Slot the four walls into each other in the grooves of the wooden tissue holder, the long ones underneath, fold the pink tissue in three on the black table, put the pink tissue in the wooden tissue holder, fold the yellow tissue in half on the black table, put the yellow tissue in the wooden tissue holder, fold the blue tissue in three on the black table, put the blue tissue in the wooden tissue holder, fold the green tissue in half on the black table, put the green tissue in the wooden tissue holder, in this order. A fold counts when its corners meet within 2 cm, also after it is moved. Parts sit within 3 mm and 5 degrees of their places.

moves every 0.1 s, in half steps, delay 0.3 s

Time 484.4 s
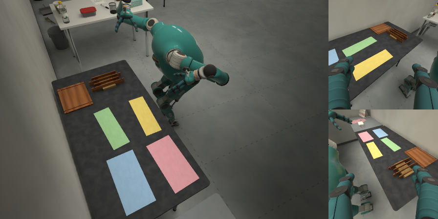C551 R434703595505558419400500494126t500425646i512574647m488574647e412725688 L517713473420558516521501598126t500575645i512426647m488426647e602731504

hold
E491499
E468496
E435492
E401488
E376485
E363484
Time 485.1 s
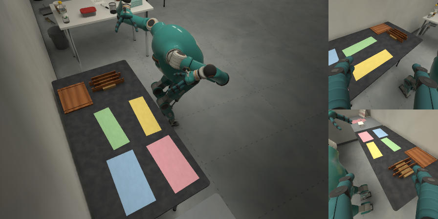C551 R434703595505558419400500494126t500425646i512574647m488574647e412725688 L517713473420558516521501598126t500575645i512426647m488426647e602731504

E366484
E383486
E414490
E450494
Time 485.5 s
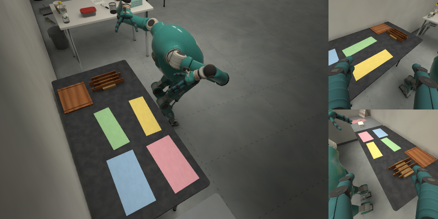C551 R434703595505558419400500494126t500425646i512574647m488574647e412725688 L517713473420558516521501598126t500575645i512426647m488426647e602731504

hold
hold
hold
hold
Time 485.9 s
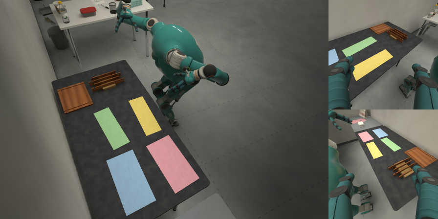C551 R434703595505558419400500494126t500425646i512574647m488574647e412725688 L517713473420558516521501598126t500575645i512426647m488426647e602731504

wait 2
Rt500506500i500494500m500494500 L479506498500494498500
Rt500512500i500488500m500488500 L456512494501488494500
Rt500511500i500489500m500489500 L427520489502482489500
Rt500509499i500490499m500490499 L406526487502476487500
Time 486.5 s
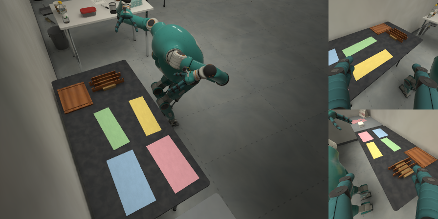C551 R434703595505558419400500494126t500425646i512573647m488573647e412725688 L517713473420558516520501598126t500575645i512426647m488426647e602730504

Rt500507499i500489499m500489499 L396528484502472487500e484428466
Rt500506500i500489500m500489500 L393528483502470487500e474416458
Rt500506500i500488500m500488500 L393530483502470487500e454434435
Rt500507500i500487500m500487500 L393530483502470487500e429460411
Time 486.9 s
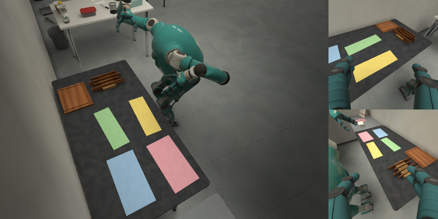C551 R434703595505558419400500494103t500439646i512559647m488559647e412725688 L500718471423564505506498600126t500575645i512426647m488426647e599720498

Rt500508500i500488500m500488500 L391530483502470487500e409474401
Rt500508500i500488500m500488500 L391528483502470487500e393476402
Rt500509500i500488500m500488500 L391528483502470487500e380476410
Rt500509500i500488500m500488500 L393526481500470488500e370472424
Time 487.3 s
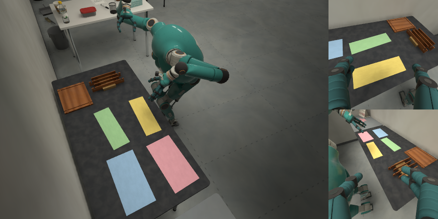C551 R434703595505558419400500494081t500447645i512544647m488544647e412725688 L478725467430571491485497599126t500575645i512426647m488426647e585709480

Rt500509500i500488500m500488500 L393528483500470488500e361474438
Rt500511500i500488500m500488500 L398526484502472487500e364476454
Rt500512500i500488500m500488500 L416522487500478490500e389476473
Rt500512500i500489500m500489500 L443516490501484492500
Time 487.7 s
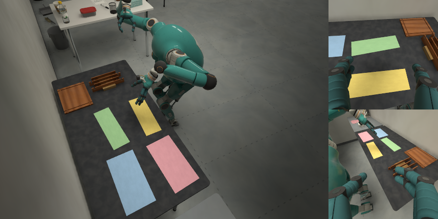C551 R434703595505558419400500494056t500457646i512531647m488531647e412725688 L455731463441578479464498593126t500575645i512426647m488426647e558703464

Rt500512500i500495500m500495500 L473508495
Rt500512500i500496500m500496500 L491502497
Rt500512500
Rt500506498i500492498m500492498
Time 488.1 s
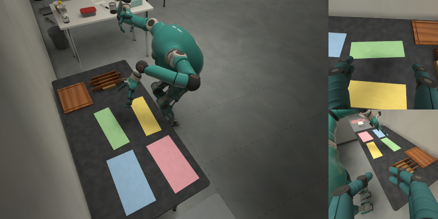C551 R434703595505558419400500494030t500471646i512517647m488517647e412725688 L439736460450582472451500587126t500575645i512426647m488426647e540700460

Rt500503500i500499500m500499500
Rt500506498i500496499m500496499
R495502497500502500500t500513496i500492497m500492497
R491502494t500501500i500501500m500501500
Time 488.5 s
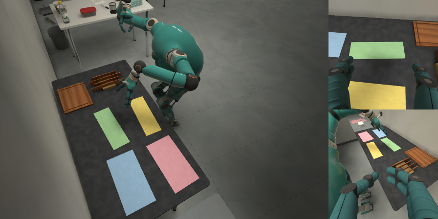C551 R434703595505558419400500494013t500482645i512512646m488512646e412725688 L439736460450582472451500587126t500575645i512426647m488426647e540700460

R486504490498504502500t500497502i500504501m500504501
R479506487496506503500
R473510485497508505500
R466510482497510505500
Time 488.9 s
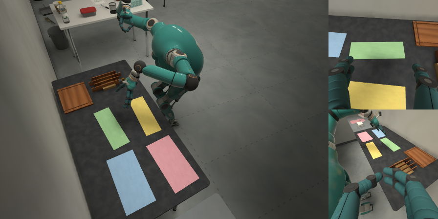C551 R433703595504558418400500495003t500489643i512509645m488509645e412725688 L439736460450582472451500587126t500575645i512426647m488426647e540700460

R462512479495512507500
R455514476496514509500
R451518474496514511500
R447520475494514513500
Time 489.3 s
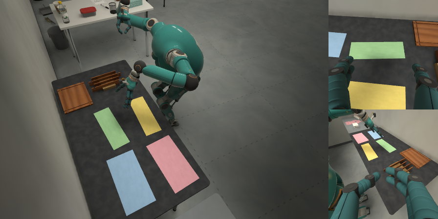C551 R426705591497556417400497502012t500485645i512514646m488514646e412727688 L439736460450582472451500587126t500575645i512426647m488426647e540700460

R442520474495514515500
R440520474495514517500e502512502
R438520473493514519500e503514504
R438518473490514524500e505514503
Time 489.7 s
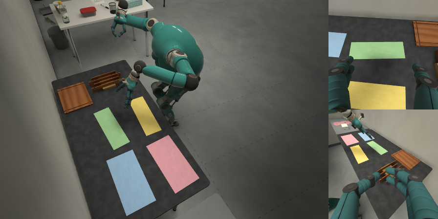C551 R415709585484552416401488512012t500485645i512514646m488514646e412730687 L439736460450582472451500587126t500575645i512426647m488426647e540700460

R440514470489510530500e504516499
R443502468488506537500e501518496
R447490463485502543500e499520492
R454474458483498552500e496520489
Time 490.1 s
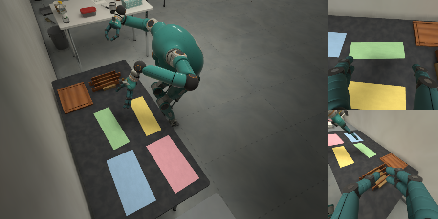C551 R402713579468543416406474522012t500485645i512514646m488514646e412733687 L439736460450582472451500587126t500575645i512426647m488426647e540699460

R467452453479492565500e496516487
R483432452477486573500e495512483 L500498500
R502420455478484579500e492512481
R520416462479482583500e492510477
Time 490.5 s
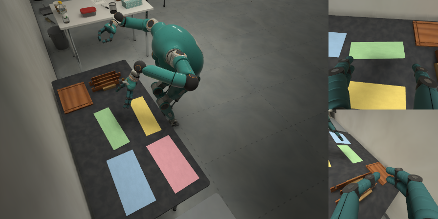C551 R391709571457520412420446526012t500485645i512514646m488514646e412736685 L439736460450582472451500587126t500575645i512426647m488426647e540700460

R535416467477484587500e490508477
R550420475476484590500
R565428478477486596500
R578440484478490602500
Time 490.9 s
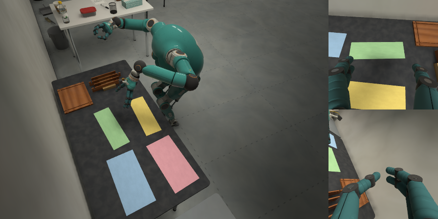C551 R393691562468482407460414531012t500485645i512514646m488514646e410738680 L439736460450582472451500587126t500575645i512426647m488426647e540699460

R589458486477494610500
R599476486475498618500
R605498487472500627500
R605522485471504631500
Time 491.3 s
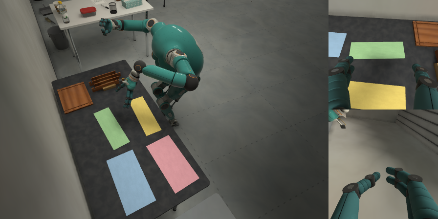C551 R408676557501454411522413545012t500485645i512514646m488514646e407738674 L439736460450582472451500587126t500575645i512426647m488426647e540700460

R597544484469506632500
R584560483467504630500e489480461
R569574479466500628500e488476468
R553584478468498624500
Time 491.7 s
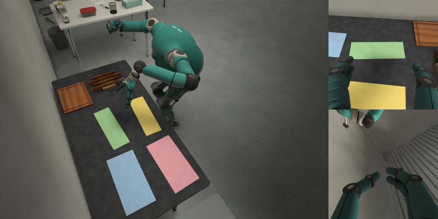C551 R431678555544458421579477556012t500485645i512514646m488514646e405737666 L439736460450582472451500587126t500575645i512426647m488426647e540700460

R535590477468494618500
R516592479472490613500
R503594481475486608500
R487590482478484604500
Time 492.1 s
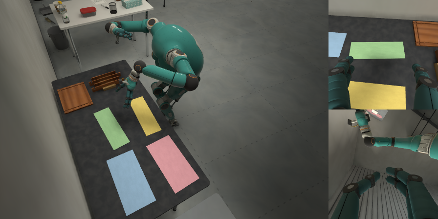C551 R446695551569493428560561551012t500485645i512514646m488514646e402732658 L439736460450582472451500587126t500575645i512426647m488426647e540700460

R475586484483480599500e496476468
R463578486487478594500e497478470
R453570490491478587500e497478474
R448562493497478582500e498478476
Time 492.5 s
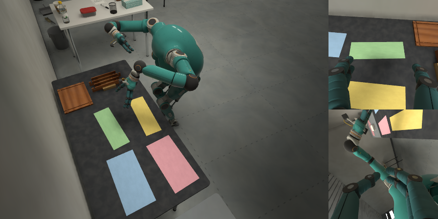C551 R445716547566534433491592538012t500485645i512514646m488514646e401728652 L439736460450582472451500587126t500575645i512426647m488426647e540699460

R445552498499476575500e498478480
R445542500502478569500e500482478
R445534500505480562500e500482480
R445526502508480555500e500482480
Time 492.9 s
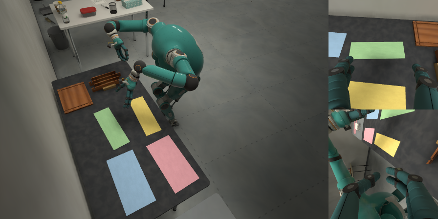C551 R434731545545567440432569526012t500485645i512514646m488514646e401724647 L439736460450582472451500587126t500575645i512426647m488426647e540700460

R448520505511482547500e501486482
R454514504509486541500e501488484
R462510505508488535500e500490490
R467506506507490529500e501490492
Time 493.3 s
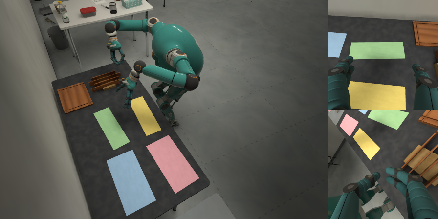C551 R422739546521583449406532515012t500485645i512514646m488514646e401720642 L439736460450582472451500587126t500575645i512426647m488426647e540699460

R472504505508492523500e501490492
R478500504505494517500e501492494
R486502503504496511500e501494494
R494500501501498508500e501498494
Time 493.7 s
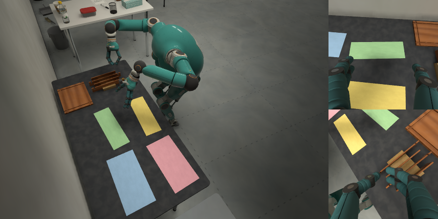C551 R413741547504589455401508507012t500485645i512514646m488514646e401718640 L439736460450582472451500587126t500575645i512426647m488426647e540700460

Re500500500
R500500500
hold
hold
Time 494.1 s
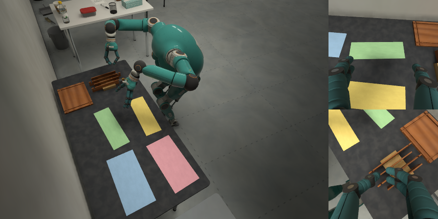C551 R410741547498591458400500504012t500485645i512514646m488514646e401718640 L439736460450582472451500587126t500575645i512426647m488426647e540699460

R497504494504506497500
R492510489507514495500
R486518480511524494500
R481522473513534492500
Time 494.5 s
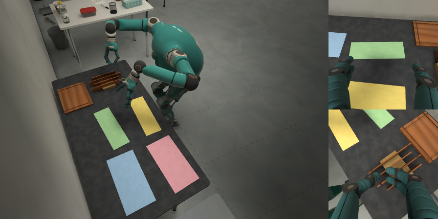C551 R410741547498591458400500505012t500485645i512514646m488514646e401717639 L439736460450582472451500587126t500575645i512426647m488426647e540699460

R477528464516546489500
R472532458520552488500
R469534455522554488500
R470536457522556486500
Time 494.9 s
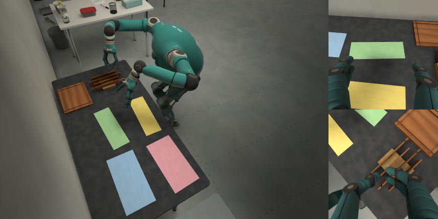C551 R407745543495594466403504525012t500485645i512514646m488514646e403716630 L439736460450582472451500587126t500575645i512426647m488426647e540699460

R470536457520556486500
R470536457520554488500
R473532462518548489500
R476528468515540491500
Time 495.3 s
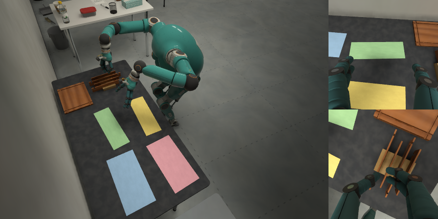C551 R401753534495599485422506563012t500485645i512514646m488514646e408714613 L439736460450582472451500587126t500575645i512426647m488426647e540699460

R482530481509528496500
R490534490504514499500
R493524497502506500500
hold
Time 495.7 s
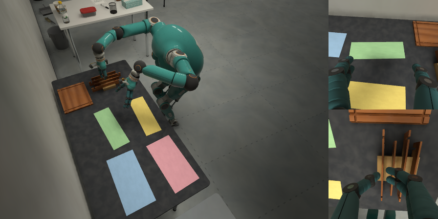C551 R396760527500600499447501585012t500485645i512514646m488514646e418713597 L439736460450582472451500587126t500575645i512426647m488426647e540699460

hold
hold
hold
R500500500
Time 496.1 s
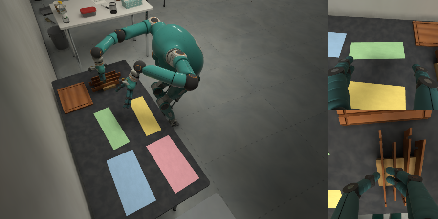C551 R395764526500600501450499587012t500485645i512514646m488514646e419714596 L439736460450582472451500587126t500575645i512426647m488426647e540699460

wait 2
R502516500500498500500
R504532501
R506542501
R504540499
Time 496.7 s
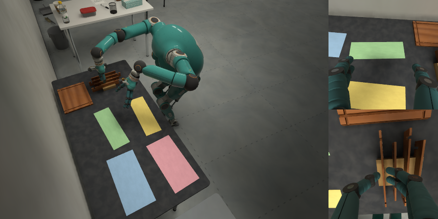C551 R395765526500600501450500587012t500485645i512514646m488514646e419715596 L439736460450582472451500587126t500575645i512426647m488426647e540699460

R502536500500498500500
R500530500t500504500i500497500m500497500
R500518500t500505500i500496500m500496500
Rt500505500i500496500m500496500
